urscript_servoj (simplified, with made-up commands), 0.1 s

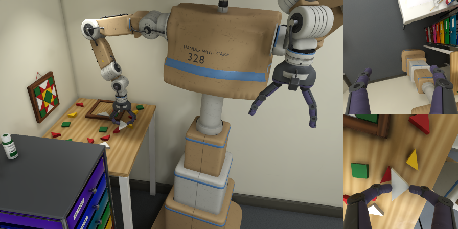R joints -10 85 -69 121 -13 -35 -18, 55 -440 49, -1 0 -100, -41 91 0, 32, tips 0 -25 130, 0 24 131. L joints 137 22 -122 85 -84 44 -127, 410 257 480, 0 0 -100, 0 -100 0, 126, tips 0 75 146, 0 -74 147. Torso joints 655. Base. Camera 1058 190 840, -80 -29 -53, -36 93 3
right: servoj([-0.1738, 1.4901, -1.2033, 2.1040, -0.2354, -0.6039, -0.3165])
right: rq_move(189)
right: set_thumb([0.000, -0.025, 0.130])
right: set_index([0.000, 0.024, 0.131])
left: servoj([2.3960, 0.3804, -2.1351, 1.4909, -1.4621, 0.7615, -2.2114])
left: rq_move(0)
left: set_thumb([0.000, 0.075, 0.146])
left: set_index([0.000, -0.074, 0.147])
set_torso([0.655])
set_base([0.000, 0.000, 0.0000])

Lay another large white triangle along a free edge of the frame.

right: servoj([-0.3141, 1.5802, -1.3074, 1.9988, 0.0601, -0.4199, -0.0631])
right: rq_move(219)
right: set_thumb([0.000, -0.020, 0.128])
right: set_index([0.000, 0.015, 0.127])
left: servoj([2.3959, 0.3806, -2.1357, 1.4903, -1.4620, 0.7614, -2.2123])
set_base([0.000, 0.000, 0.0001])
